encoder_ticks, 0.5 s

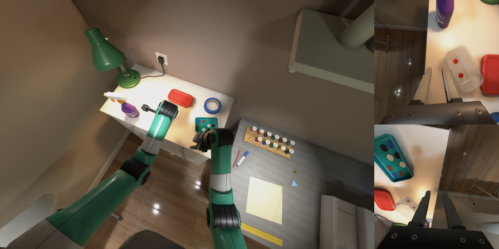R joints -23 33 80 -161 105 116, 389 47 121, -1 34 -94, -100 -4 -1, 31. L joints -4 31 82 156 111 94, 421 262 115, 3 38 -92, 99 13 8, 26. Torso joints 556. Base. Camera 251 22 737, 33 14 -93, 40 -92 0
1790,2427,2957,218,3240,3373,31,2000,2403,2976,3821,3310,3115,26,556,0,0,2048

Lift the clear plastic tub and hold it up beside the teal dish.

1792,2428,2957,218,3240,3372,31,1998,2404,2973,3821,3309,3116,26,556,42,-49,2108
